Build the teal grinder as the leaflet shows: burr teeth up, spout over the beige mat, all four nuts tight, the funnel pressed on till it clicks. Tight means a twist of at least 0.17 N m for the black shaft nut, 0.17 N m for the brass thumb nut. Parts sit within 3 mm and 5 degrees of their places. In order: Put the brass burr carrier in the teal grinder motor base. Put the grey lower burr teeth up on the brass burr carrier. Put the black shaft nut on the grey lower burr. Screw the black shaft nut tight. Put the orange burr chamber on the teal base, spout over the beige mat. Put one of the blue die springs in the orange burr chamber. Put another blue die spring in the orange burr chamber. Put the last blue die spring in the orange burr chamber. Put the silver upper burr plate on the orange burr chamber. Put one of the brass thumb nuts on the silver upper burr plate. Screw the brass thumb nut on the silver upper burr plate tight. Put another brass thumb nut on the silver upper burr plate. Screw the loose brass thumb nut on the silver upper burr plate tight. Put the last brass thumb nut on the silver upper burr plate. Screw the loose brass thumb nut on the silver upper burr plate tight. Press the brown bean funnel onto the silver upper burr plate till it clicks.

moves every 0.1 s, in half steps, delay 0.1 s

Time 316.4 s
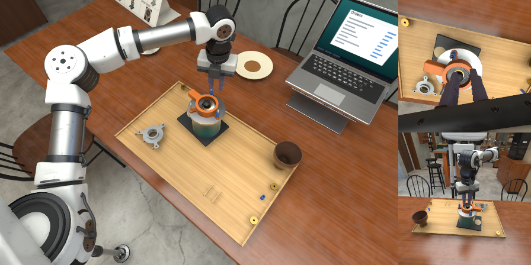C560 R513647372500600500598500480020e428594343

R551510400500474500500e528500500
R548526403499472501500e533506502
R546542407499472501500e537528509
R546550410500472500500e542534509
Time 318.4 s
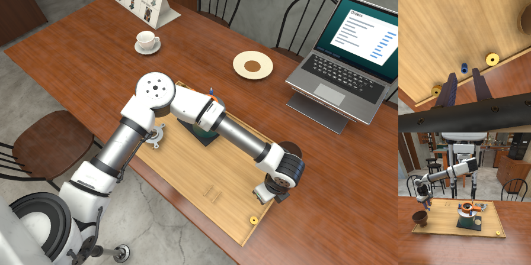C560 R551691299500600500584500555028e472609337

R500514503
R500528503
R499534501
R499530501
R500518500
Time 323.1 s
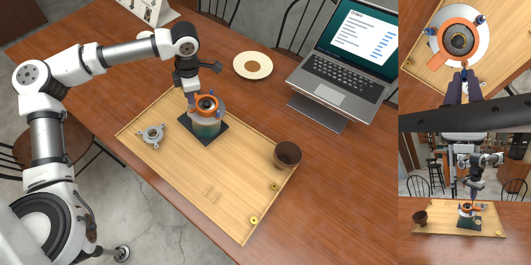C560 R489653368500600500525500403011e403604342

R500512500
R500516500
R503500500
hold
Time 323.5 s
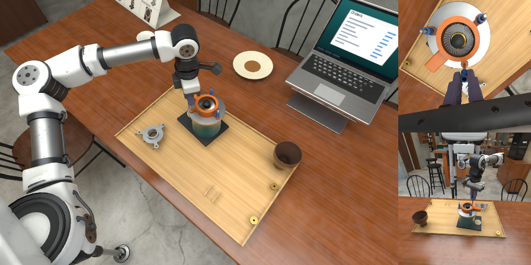C560 R489655368500600500525500403011e403605342

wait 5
R501498499
hold
R503504500
R503508500
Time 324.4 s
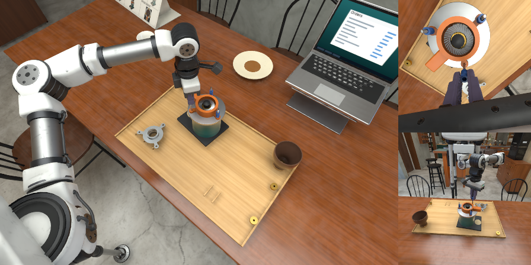C560 R489653368500600500525500403011e403604342

R503512500
R501512499
R501512499
R503512500
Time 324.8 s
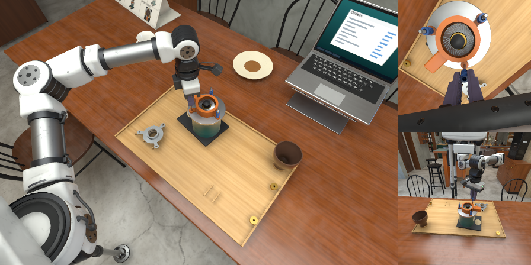C560 R489655368500600500525500403011e403605342

R503512500
R503514500
R503516500
R500500500
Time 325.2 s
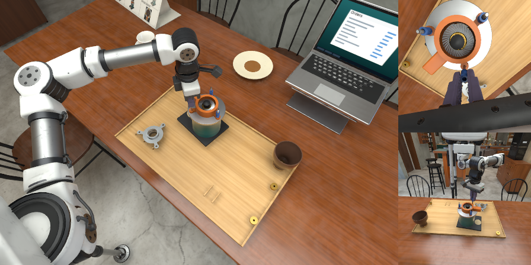C560 R489656368500600500525500403011e403606343

R503500500
hold
hold
hold
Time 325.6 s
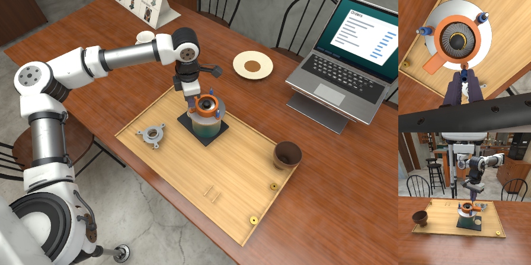C560 R489656368500600500525500403011e403606343

R501500499500500500500
hold
hold
R503500500
R503502500
hold
R503504500
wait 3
R501504499
hold
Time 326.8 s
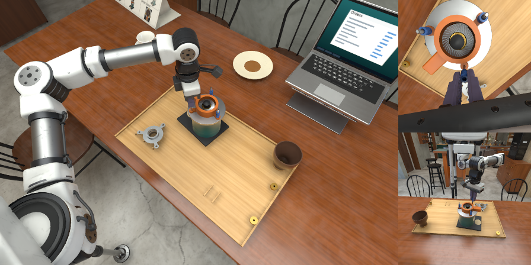C560 R489656368500600500525500403011e403605343

R504504499
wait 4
R503504500
R503508500
R503512500
R503518500
R501502501500500500500
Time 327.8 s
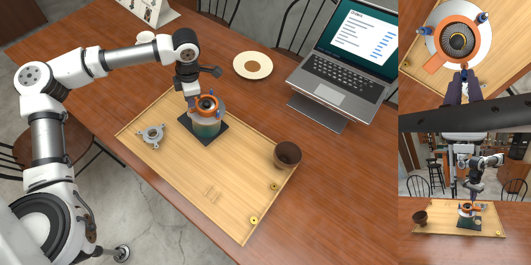C560 R489656368500600500525500403011e403605343

hold
R503502500
hold
hold
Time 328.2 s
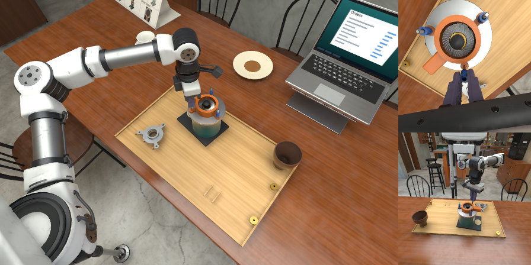C560 R489656368499600500525501403011e403605343

hold
R503502500499500499500
hold
R503500500
R503502500499500499500
hold
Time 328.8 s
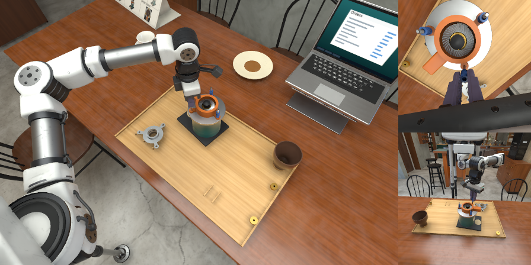C560 R489656368500600500525500403011e403605343

R503504500
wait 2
R501504499
hold
R503504497
hold
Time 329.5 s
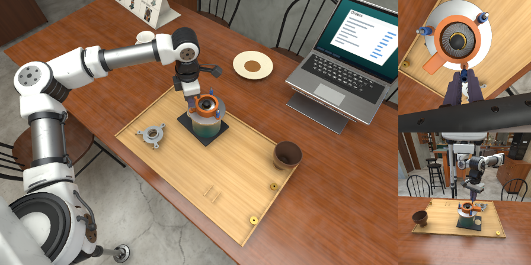C560 R489656368500600500525500403011e403606343

hold
R504504499
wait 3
R503508500
R503512500
R503516500
R504520499
R503502500
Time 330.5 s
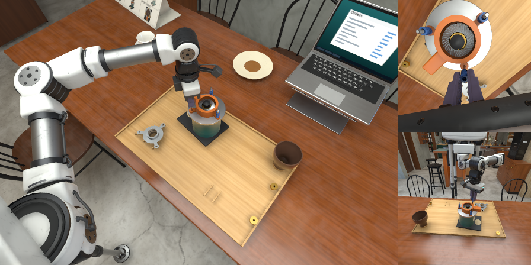C560 R489657368500600500525500403011e403606343

hold
hold
hold
hold
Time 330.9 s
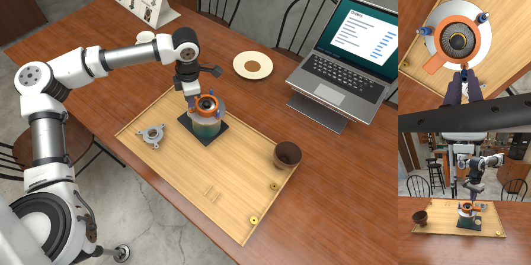C560 R489657368500600499525499403011e403606343

hold
hold
R503504497
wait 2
R503506500
hold
R501508499
R500506500
hold
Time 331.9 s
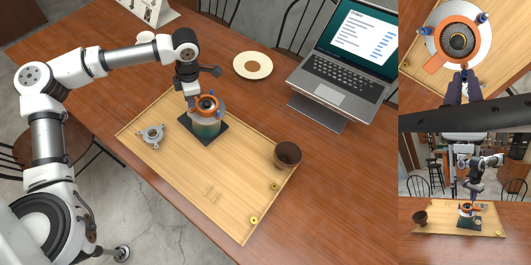C560 R489657368500600500525500403011e403606343

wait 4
R501506501
R503506500
R503506497
hold
R500506497
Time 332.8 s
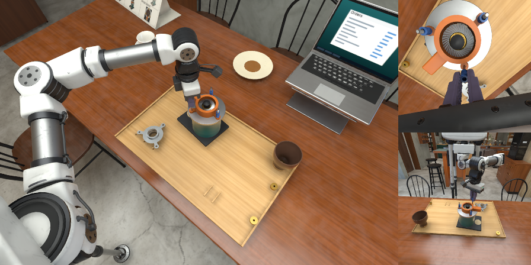C560 R489657368500600500525500403011e403605343

hold
R499504499
hold
R499506499
R499506501
hold
R500506503
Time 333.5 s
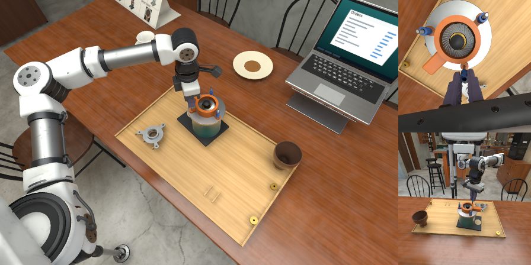C560 R489657368501600500525499403011e403606343

R501506504500500500500
hold
R503506503
R506506503
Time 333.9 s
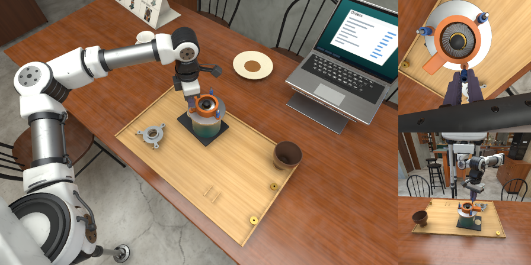C560 R489657368500600499525499403011e403606343

hold
R506506500
hold
R503504497
R500506497
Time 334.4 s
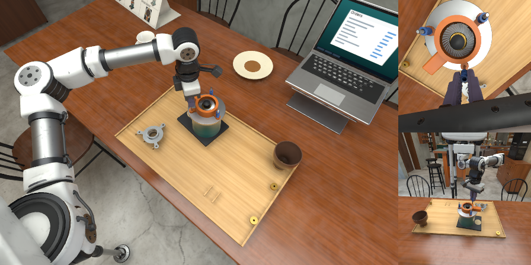C560 R489657368500600500525500403011e403606343

hold
R499504499
R497506500
hold
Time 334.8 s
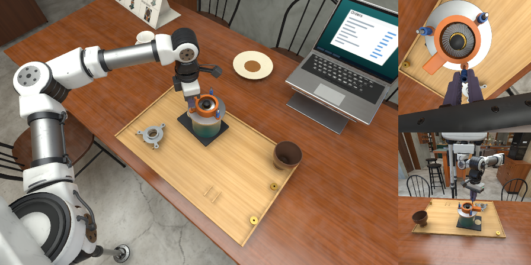C560 R489657368501600500525500403011e402606342

hold
R497504497
R499506496
R497504497
R497502500
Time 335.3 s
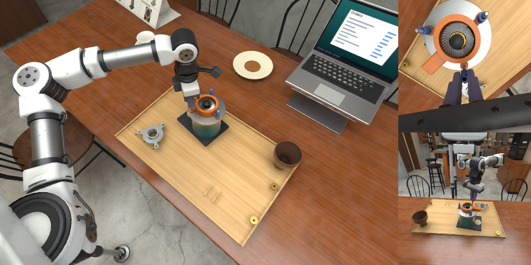C560 R489657368501600500525500403011e402606342

R497502500
R499504501500500500500
R499506501
R500506500500500497500
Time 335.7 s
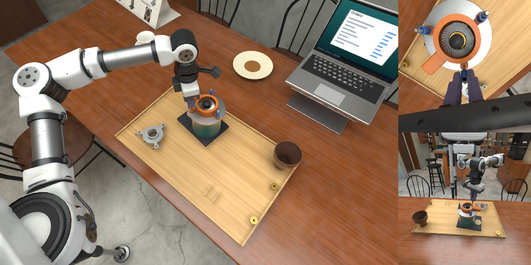C560 R488658368501600500525500403011e402606342

R500506500
R500504500
R500504500
R500506500501500499500
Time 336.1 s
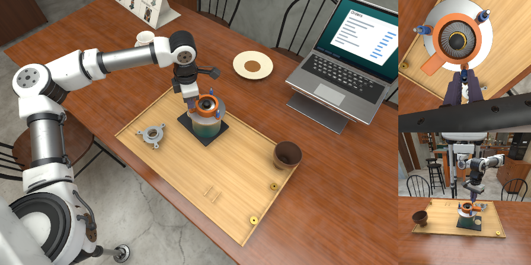C560 R488659368502600500525499403011e401607342

R500506500500500497500
R500504500
R500504500
R500506500
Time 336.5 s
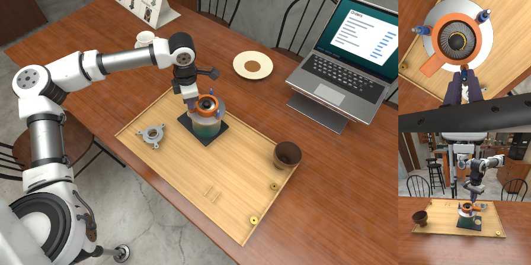C560 R488660368504600500525499403011e400608342

R500506500500500497500
R500504500
R501504501
R500506500
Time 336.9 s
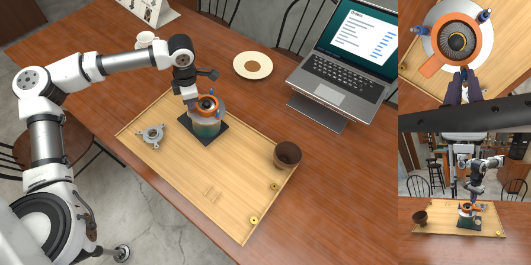C560 R489661368505600500525499403011e400609342

R500506500
R500506500
R500506500500500497500
R501506499
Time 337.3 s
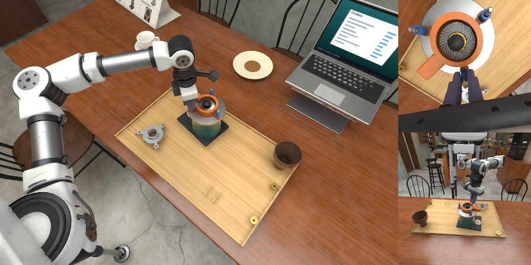C560 R489662368505600500525499403011e399610342

R500504500
R500504500
R500506500
R500506500499500499500
